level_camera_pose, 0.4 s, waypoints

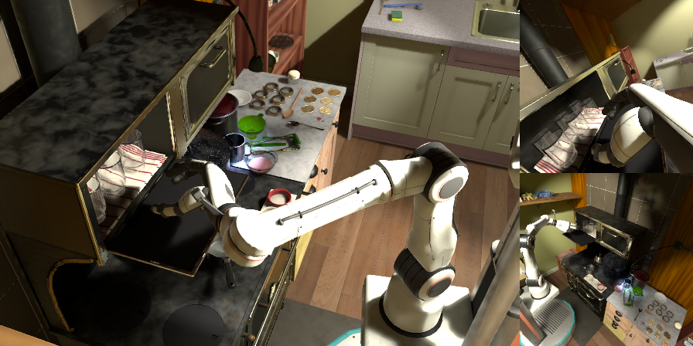R -203 812 852, -84 45 31, 29 -12 95, 72, tips 22 20 176, 33 113 178, 9 113 178, -14 57 94, -30 56 85. Base. Camera 2056, 0 66 75, 100 0 0
R449703463416545531529488595072t500500500i500500500m500500500r500500500l500500500 B500500500

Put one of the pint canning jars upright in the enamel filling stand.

R438709477415532541543499590072
